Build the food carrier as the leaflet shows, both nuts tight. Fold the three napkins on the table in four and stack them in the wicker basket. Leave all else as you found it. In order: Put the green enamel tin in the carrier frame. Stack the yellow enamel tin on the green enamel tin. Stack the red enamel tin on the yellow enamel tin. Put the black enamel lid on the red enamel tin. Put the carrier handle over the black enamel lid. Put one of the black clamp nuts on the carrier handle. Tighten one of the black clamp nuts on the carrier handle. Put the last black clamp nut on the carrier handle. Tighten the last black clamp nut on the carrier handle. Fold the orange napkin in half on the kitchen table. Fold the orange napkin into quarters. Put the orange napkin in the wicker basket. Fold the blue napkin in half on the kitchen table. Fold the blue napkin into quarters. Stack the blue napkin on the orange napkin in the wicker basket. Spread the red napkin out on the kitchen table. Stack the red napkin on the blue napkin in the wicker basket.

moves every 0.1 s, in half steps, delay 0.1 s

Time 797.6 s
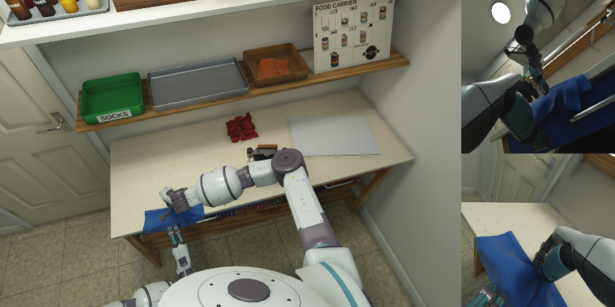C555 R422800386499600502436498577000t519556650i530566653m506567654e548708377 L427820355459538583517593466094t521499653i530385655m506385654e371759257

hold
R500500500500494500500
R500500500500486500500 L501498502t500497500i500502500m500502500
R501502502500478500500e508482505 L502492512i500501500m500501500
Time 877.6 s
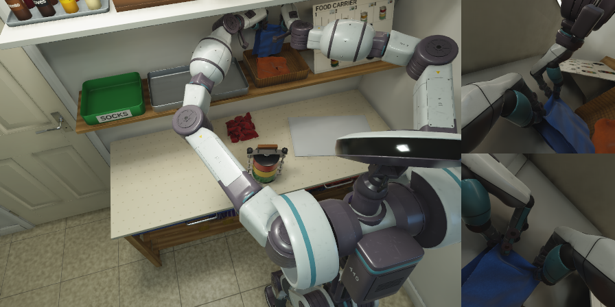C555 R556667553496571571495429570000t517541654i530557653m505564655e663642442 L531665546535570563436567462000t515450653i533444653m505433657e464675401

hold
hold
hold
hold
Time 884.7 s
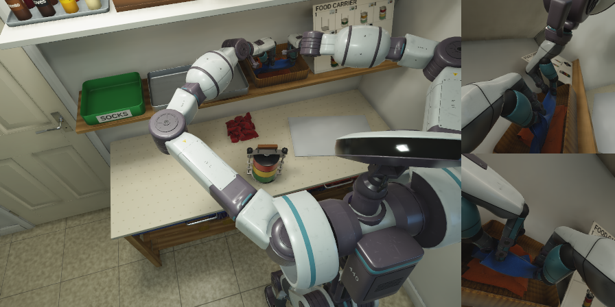C555 R565692522498595531494469595000t517541654i530557653m505564655e676641438 L540690515534588532436547438000t515450653i533444653m505433657e448665387

R501450496513500502500e507484491 L499450498
R502450493513500500500e509484490 L501448496
R504454488513500500500e511484490 L500452489
R508468474511500500500e517486488 L504466475
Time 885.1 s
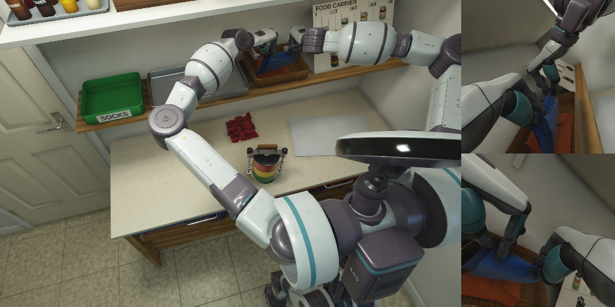C555 R565681522498592540494460592000t517541654i530557653m505564655e677637436 L541679515534588533436547439000t515450653i533444653m505433657e448659386

R510478462 L508478463
R513486455 L512484455
R515494452 L512494451
R515498452 L512498451
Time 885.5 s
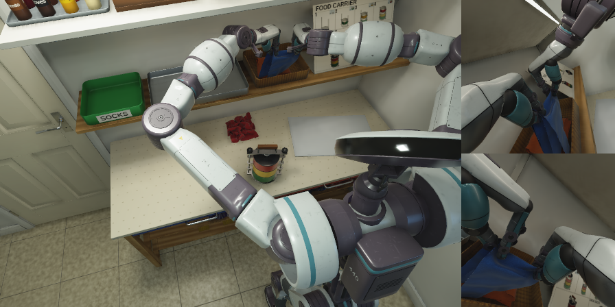C555 R567676515497590544495456590000t517541654i530557653m505564655e682635433 L542674508534588533436547439000t515450653i533444653m505433657e446655382

R513496453e522490486 L510496452e481478471
R513500453e522492486 L510498452
R515502452e519494487 L512500451
R515506452497500499500e519498489 L512504451
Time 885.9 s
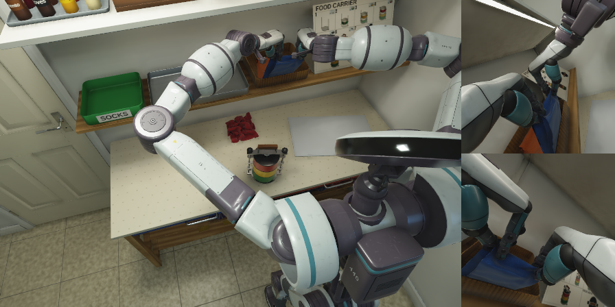C555 R570675505497590544495456589000t517541654i530557653m505564655e686634430 L545673498534588533436547439000t515450653i533444653m505433657e441651376

R515508454496500499500e521498488 L513506453
R513512455e519498489 L511510454
R513512455 L511510454
R513514453496500499500 L510510452
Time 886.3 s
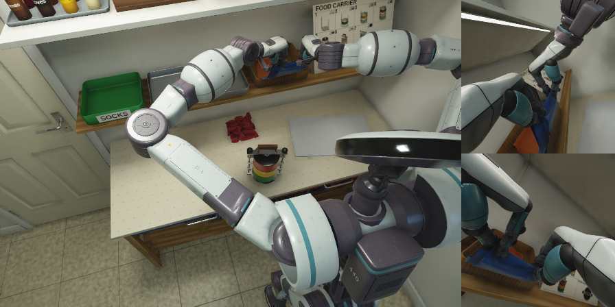C555 R573677495497590543495457590000t517541654i530557653m505564655e691633428 L548675488534588533436547439000t515450653i533444653m505433657e438648370

R513510455495498498500 L510512452
R514508457494494496500 L510514456501502497500e487494475
R511504460494490496500 L509516461503502497500
R511502464494484494500 L509516465504504494500
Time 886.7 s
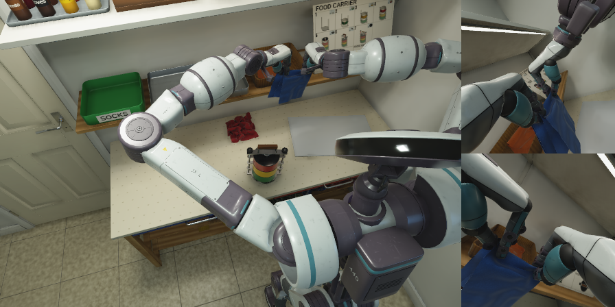C555 R576679485498591541492459591000t517541654i530557653m505564655e694634426 L551677478535588533436548440000t515450653i533444653m505433657e435647365

R509504467493480492500 L507520468504506494500
R509502471493480492500 L505522473506506494500
R508500474492480490500e525494480 L504520475507506491500
R505500479492478490500 L505524479505506492500
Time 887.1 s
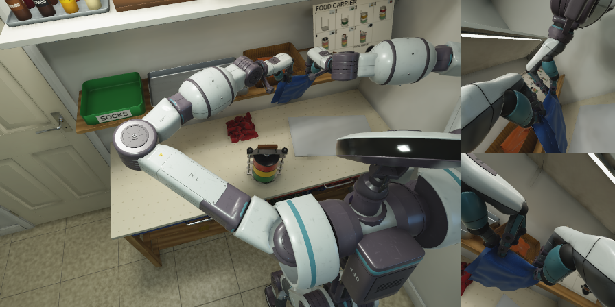C555 R577680478498593537479463591000t517541654i530558653m506563655e700635423 L553681471540585536437553444000t515450653i533444653m505433657e432650361

R503498484493478492500 L503524484505504492500
R503496490494480489500 L504526488505506492500
R503498497497482486500 L504530492507508491500
R500498500498484484500 L504534499507508491500
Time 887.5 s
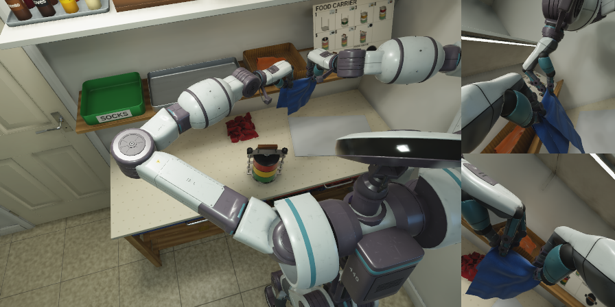C555 R578680474500594533464469588000t517541654i530558653m506563655e703634420 L555685468546580538438560449000t515450653i533444653m505433657e429658359

R500498500498484484500 L504534501507508491500
R500496500500486487500 L504528501506506494500
R502496499498490490500 L504524501502504495500
L503514501501502497500
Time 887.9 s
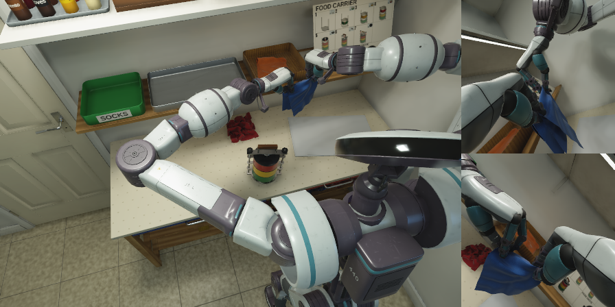C555 R578681474507594533452474584000t517541654i530558653m506562654e703633420 L556691467553575539439566456000t515450653i533444653m505432657e428671360

hold
R503496501500498500500
hold
hold
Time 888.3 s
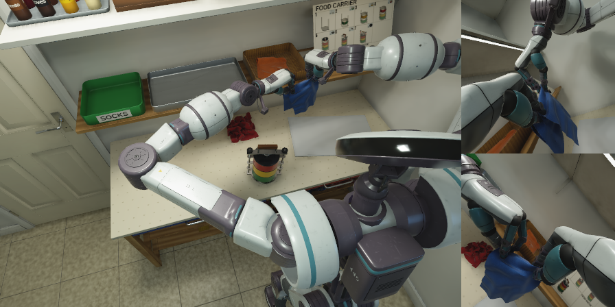C555 R578681473509594533449476583000t517541654i530559653m506562654e702633420 L557692467555574539440567457000t515450653i533444653m505432657e428675360

hold
hold
hold
hold
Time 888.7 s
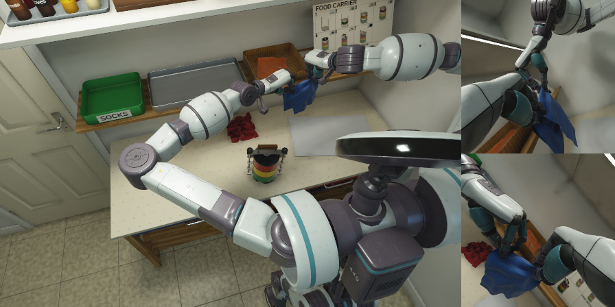C555 R578681473509594533449476583000t517541654i530559653m506562654e702633420 L557692467555574539440567457000t515450653i533444653m505432657e428675360

hold
hold
hold
hold
hold
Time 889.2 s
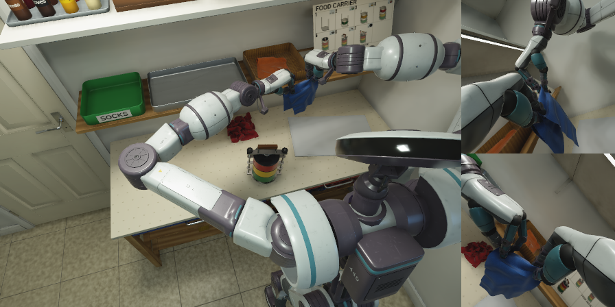C555 R578681473509594533449476583000t517541654i530559653m506562654e702633420 L557692467555574539440567457000t515450653i533444653m505432657e428675360

hold
Lt509473490m501514493
Lt508486494i496502498m501505495
Lt507507499i498485502m500488499
Lt507519500i498474502m501484498
Lt507525501i499474500
